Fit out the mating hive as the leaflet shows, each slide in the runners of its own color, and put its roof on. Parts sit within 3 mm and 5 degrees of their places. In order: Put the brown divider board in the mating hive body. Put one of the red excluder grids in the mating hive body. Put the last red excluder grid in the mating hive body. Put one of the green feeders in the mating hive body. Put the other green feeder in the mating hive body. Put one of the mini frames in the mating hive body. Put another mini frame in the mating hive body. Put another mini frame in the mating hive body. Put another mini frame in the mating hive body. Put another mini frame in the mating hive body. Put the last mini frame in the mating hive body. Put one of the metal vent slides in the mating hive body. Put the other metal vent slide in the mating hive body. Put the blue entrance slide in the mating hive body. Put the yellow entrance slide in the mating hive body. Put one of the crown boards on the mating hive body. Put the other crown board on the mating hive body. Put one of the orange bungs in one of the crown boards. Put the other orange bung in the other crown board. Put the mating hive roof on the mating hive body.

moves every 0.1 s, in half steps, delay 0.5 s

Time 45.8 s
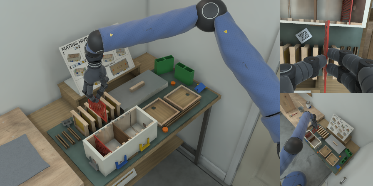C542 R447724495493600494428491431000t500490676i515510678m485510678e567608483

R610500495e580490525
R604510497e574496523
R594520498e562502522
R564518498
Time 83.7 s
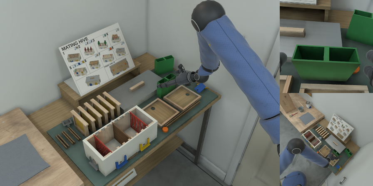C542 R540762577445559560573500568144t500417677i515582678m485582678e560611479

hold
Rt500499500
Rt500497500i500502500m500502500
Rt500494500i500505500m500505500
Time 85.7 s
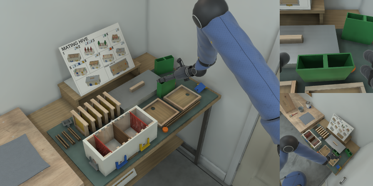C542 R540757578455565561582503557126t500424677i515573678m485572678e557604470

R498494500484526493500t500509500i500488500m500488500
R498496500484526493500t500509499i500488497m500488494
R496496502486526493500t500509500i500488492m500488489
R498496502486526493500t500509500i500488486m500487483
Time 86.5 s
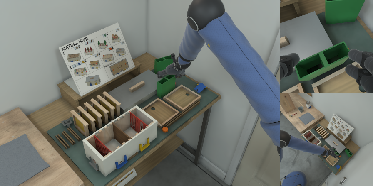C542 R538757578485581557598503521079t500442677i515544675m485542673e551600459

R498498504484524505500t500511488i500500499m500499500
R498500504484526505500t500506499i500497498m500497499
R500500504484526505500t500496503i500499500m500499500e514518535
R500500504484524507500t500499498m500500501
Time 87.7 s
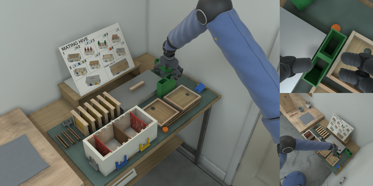C542 R537758580504596527593507463042t500466659i515530659m485530659e562601472

R500500502484524507500
R502500502486524507500
R502500504488520507500
R502498502490516505500
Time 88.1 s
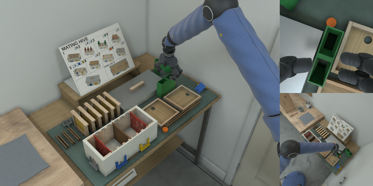C542 R536759581504599515584505446042t500467659i515531660m485531660e570603480

R502498502492512502500
R502498500494508502500
hold
hold
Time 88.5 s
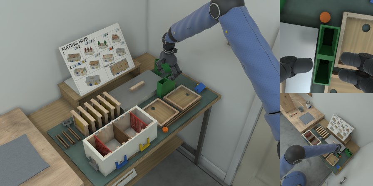C542 R536760582501600504573502432042t500467659i515531660m485531660e578606488

hold
R500504498
R500512500500498500500
R500520500
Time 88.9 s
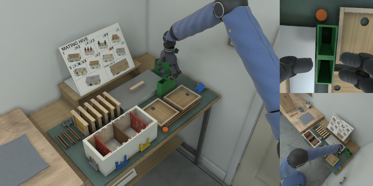C542 R536760582500600500568500427042t500467659i515531660m485531660e581607491

R500520500500498498500
R500518498
R502514498
R502510498
R502506498
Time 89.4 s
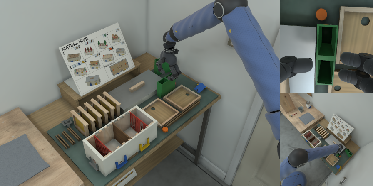C542 R536762582500600500569500428042t500467659i515531660m485531660e580609492

R502502498
hold
hold
Rt500506499i500496500m500496500
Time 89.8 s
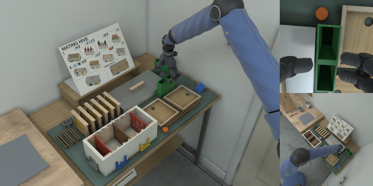C542 R535767582501600500570499428042t500467659i515531660m485531660e579612493

Rt500507499i500495500m500495500
Rt500506500m500495500
Rt500503500i500495500m500495500
Rt500498500i500499500m500499500
Rt500500499i500499499m500499499
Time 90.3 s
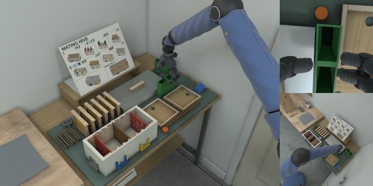C542 R535768582501600500570499428042t500467659i515531660m485531660e579612493

Ri500499499m500499499
R502498500t500503498i500498499m500498499
Rt500503499
R502492498
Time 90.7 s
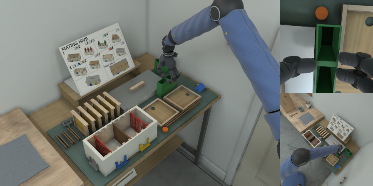C542 R535767582501600500570499428033t500472659i515527660m485527660e579612493

R502484498
R502468498i500498500m500497500
R500452494500502500500i500497500
R495442482500510500500t500502500i500497500m500497500
R490440471500516500500t500501502i500498501m500498501
R481448455500524502500t500503502i500496501m500496501e503474480
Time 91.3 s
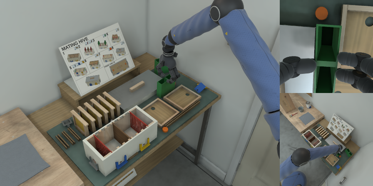C542 R535767582501600500570499428031t500473658i515526659m485526660e579611493

R474458441500530500500t500504501i500496501m500496501e503474478
R472468440500532500500t500504500i500495500m500495500e503480484
R484482465t500504500i500495500m500494500
R497494490498506500500t500504500i500495500m500494500
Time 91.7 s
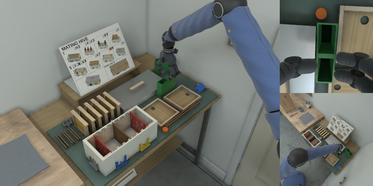C542 R534757580501600500566500425026t500475657i515523659m485523659e581604488

R502500500i500495500m500495500
Rt500504500i500495500m500494500
Rt500504500i500495500m500494500
Rt500504500i500495500m500494500
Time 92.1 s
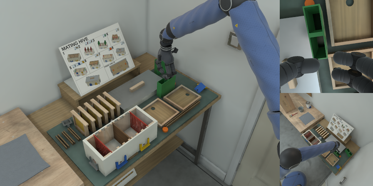C542 R529749568500600501549501413017t500479659i515519660m485518660e583597482

Rt500498500i500505500m500506500
R506504506500496500500t500488500i500515500m500516500
R511512515500490500500t500482500i500520500m500518499
R518522533500482500500t500485500i500516500m500517500
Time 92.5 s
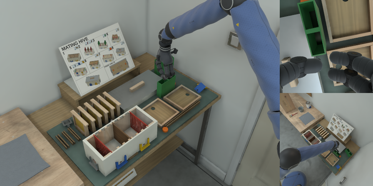C542 R529750568500600500548500413007t500483659i515513660m485512661e583597483

R523530545500476500500
R523532547500474500500m500506500
R523530541502476500500
R518518527502484500500t500500499
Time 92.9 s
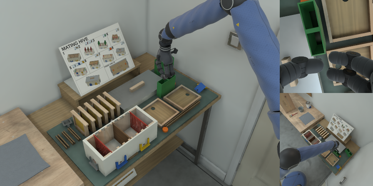C542 R530750569500600500550499414018t500478659i515519660m485518660e583598484

R513508515502490500500
R506500508
hold
hold
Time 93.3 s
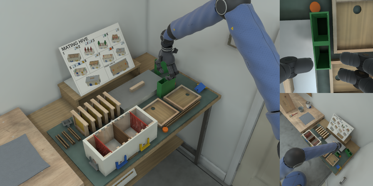C542 R533757579501600499564499424042t500467659i515531660m485531660e580606489

R502498498
R502498498
R502504498500498502500
R502512500
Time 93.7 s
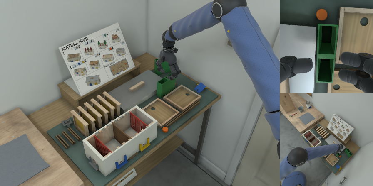C542 R535760582501600500569499428042t500467658i515531660m485532660e579608490

R504520500
R502524500498500500500
R502520498
R502516498
R502510498
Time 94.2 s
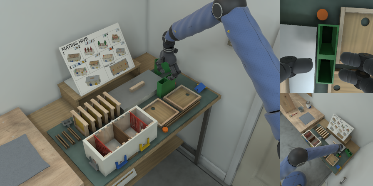C542 R535761582500600500570500429042t500467658i515531660m485532660e579608491

R502506498
hold
hold
hold
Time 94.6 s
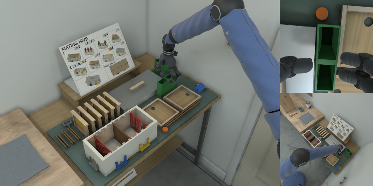C542 R535766582500600499570499429042t500467658i515531660m485532660e579612493

Rt500506501i500495500m500495500
hold
Rt500505500i500495500m500495500
Rt500503500i500495500m500495500
Rt500498499i500499499m500499499
Rt500500499i500498499m500498499
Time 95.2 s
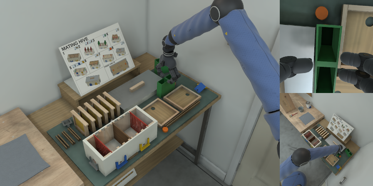C542 R535768582500600499570499429042t500467658i515531660m485531660e579612493

Rt500501498
Rt500503499i500498499m500498500
Rt500503499i500497499
hold
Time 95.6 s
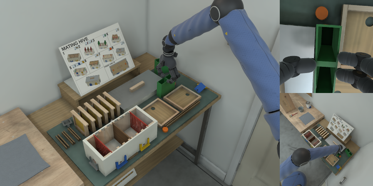C542 R535767582500600499570499429033t500471659i515527661m485526660e579612493

hold
Rm500497499
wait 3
R502496500
hold
R502494498
R502492498
R502486498t500503499i500498500
R502480498t500504499
R502478498i500497499m500497499
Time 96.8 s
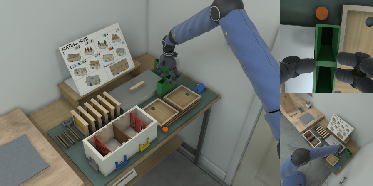C542 R535767582500600499570499429031t500472658i515525660m485525660e579612493

R502480498t500505499i500496499m500496499
R502486498t500505498m500495498
R502490500t500506498i500495498
Rm500495498
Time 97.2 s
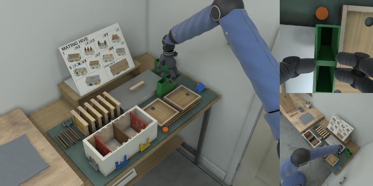C542 R535765582500600499570499429030t500472658i515525660m485525660e579611493

hold
hold
hold
hold
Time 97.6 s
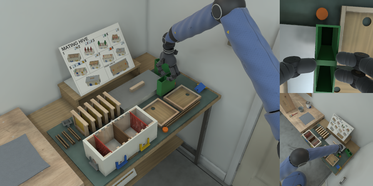C542 R535763582500600499570499429030t500472659i515525660m485525660e579610492

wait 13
R502488498
R502480498
R499470492500504502500
R497462486500508502500
R490458475500512500500
R484460463500518500500
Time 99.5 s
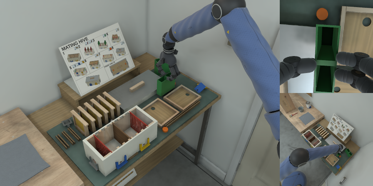C542 R535762582500600499570499429030t500472659i515525660m485525660e580609492

R477464449500526500500
R474466440500532500500
R472468434500534500500
R470468434500536500500
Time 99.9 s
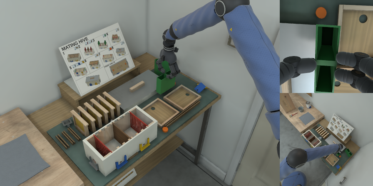C542 R534755579500600499566500425030t500472659i515525660m485525660e582604488

R470468434498536500500e501482482
R470468434498536500500e501484482
R472468432500536500500e505486486
R472468434500536500500
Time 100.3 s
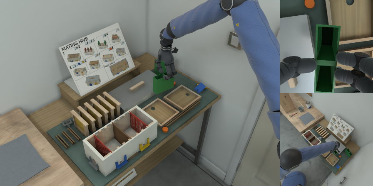C542 R529749567499600500548500412030t500472659i515525660m485525660e585596483

R472468434498536500500
R472468432498536500500
R470468434500536500500
R470468434500536500500
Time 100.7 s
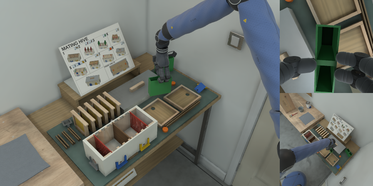C542 R522743553499600500522501403030t500472659i515525660m485525660e588589476

R472468432498536500500
R472468434498536500500
R472468434498536500500
R472472432498534500500e513512523
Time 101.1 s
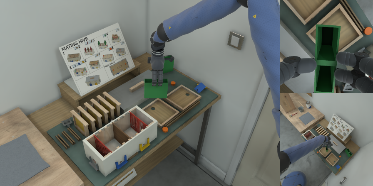C542 R515736539500600501495501400030t500472659i515525660m485525660e592584473

R470478432500536500500e523528549
R470484432500538500500e522542563
R470494432498538498500e512554565
R470500430498536498500e500560566
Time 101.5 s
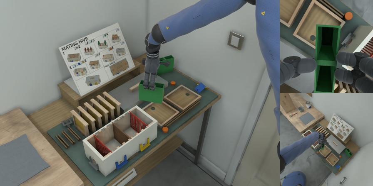C542 R509730524500600501468501405030t500472659i515525660m485525660e595581470

R472510434498534500500e485552549
R474516443500530500500e474536528
R488512467
R497502486500504500500
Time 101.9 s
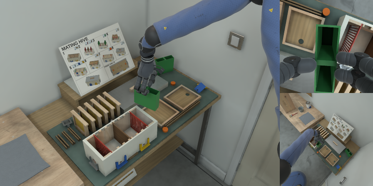C542 R502727510500600501443501418030t500472659i515525660m485525660e602587481

hold
R504496500498500500500
hold
Rt500507496i500496499
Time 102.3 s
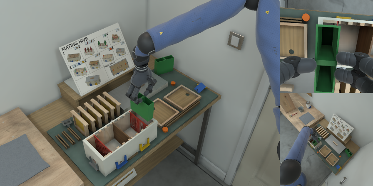C542 R497730498501600501428501431030t500472659i515525660m485525660e600594487

R504496500
R504496500502500502500
R506496498
R506498498502500502500
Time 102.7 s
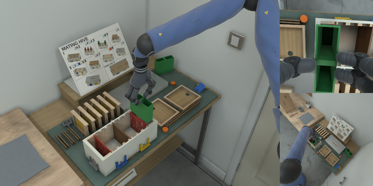C542 R497730498501600500427501431030t500472659i515525660m485525660e599594487

R506500498504500504500
R506502498504500504500
R508502498504500504500
R506504498
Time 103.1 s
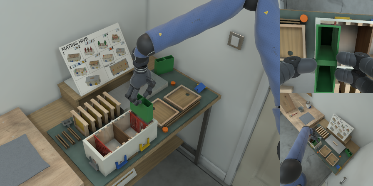C542 R497731498500600501428501431030t500473659i515525661m485525660e600594487

R504504498
R504504496
R506502496
R508500494
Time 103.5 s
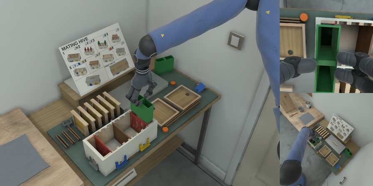C542 R498732498498600504427501431030t500473659i515525661m485525660e602594488

R508498494
R504502498498500496500
R498506504494500494500
R496512506494500494500
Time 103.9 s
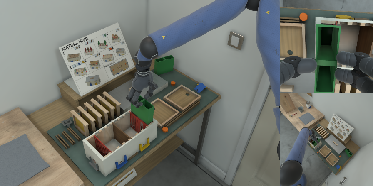C542 R498733497497600504427501431030t500473659i515525661m485525660e602595489

R496514506496500496500
R500522504
R500530502
R502542502500500500500
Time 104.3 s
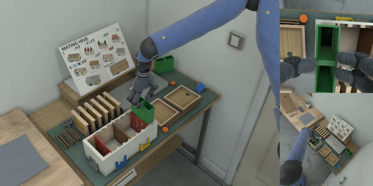C542 R498735497500600502427501431030t500473659i515525661m485525660e600596489

R502554500
R502564500e467538520
R502562500
R504554498
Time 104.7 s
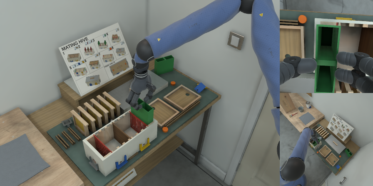C542 R497740498501600500428501431030t500473659i515525661m485525660e597599491

R504542498
R504526500
R502512500
hold
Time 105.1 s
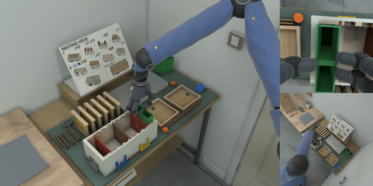C542 R497754498502600499428501431030t500473659i515525661m485525660e592606495

hold
hold
Rt500506497i500495498
Rt500503499i500497499m500497499
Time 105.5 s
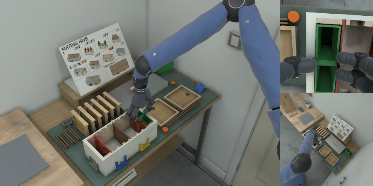C542 R497761498502600499428501431030t500473659i515525661m485525660e590610497

Rt500501500i500499500m500499500
Rt500498500i500502500m500502500
R504500500t500497500i500503500m500503500
Rt500495500i500505500m500505500
Rt500494501i500507500m500507500
R502498498t500494501i500507500m500507500
hold
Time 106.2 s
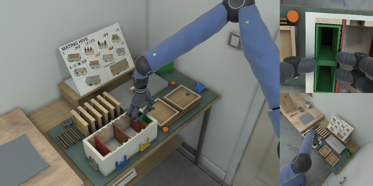C542 R497761498502600499428501431030t500472659i515525661m485525660e590610497

Ri500504500m500504500
Rt500497500i500501500m500500501
Rt500498500i500499500m500498500
Ri500498500
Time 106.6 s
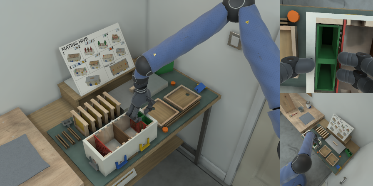C542 R497761498501600500427501431039t500468659i515529660m485529660e590610497

R504492500
R504482500t500500501
R504470502500498500500t500502500
R504456508
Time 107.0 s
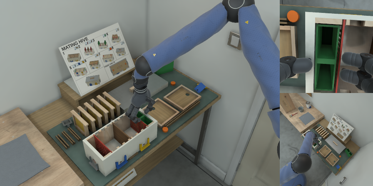C542 R497761498502600500428501431046t500465658i515534660m485534660e589610497

R510456527500494500500
R517466551500486500500
R525484573500480500500
R530494590500476500500e502496498
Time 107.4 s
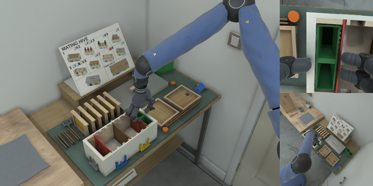C542 R497759499502600500428501431045t500465659i515532660m485532660e591609497

R532500598500474500500e498502500
R534502600500474500500e494506502
R534502598500474500500e492510504
R532502598500474502500e488514507
